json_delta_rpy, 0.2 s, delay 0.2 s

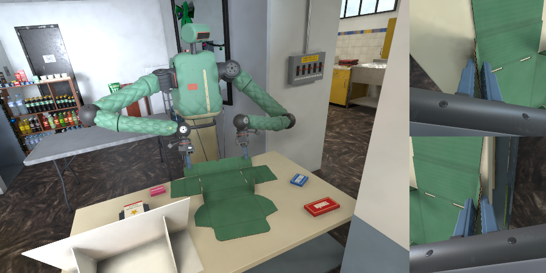R 599 -157 56, 39 -1 -92, -86 -37 -36, 11. L 601 176 56, 39 0 -92, 85 -38 36, 11. Base. Camera 1653 -168 676, -91 10 -39, 15 98 -10

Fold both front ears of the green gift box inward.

{"right": {"position": {"x": 8.4, "y": 1.9, "z": 4.0}, "rotation": {"roll": -0.7, "pitch": 0.1, "yaw": 2.4}, "grip": 0.00}, "left": {"position": {"x": 9.4, "y": -2.7, "z": 4.3}, "rotation": {"roll": 0.9, "pitch": 0.0, "yaw": -2.1}, "grip": 0.00}}
